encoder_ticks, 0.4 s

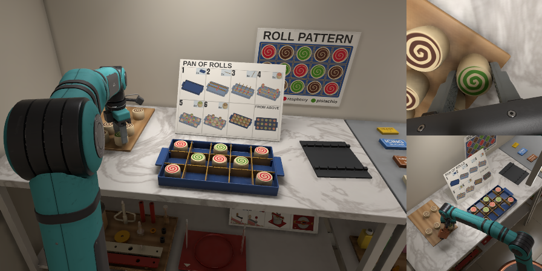R joints -12 9 96 0 75 -120, 729 144 40, 0 0 -100, -74 -67 0, 46. Base. Camera -149 -205 599, 85 4 -52, 6 -100 2
1909,2154,3141,2048,2898,682,46,0,0,2048

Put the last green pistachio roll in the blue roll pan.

1939,2118,3114,2050,2956,652,43,0,0,2048
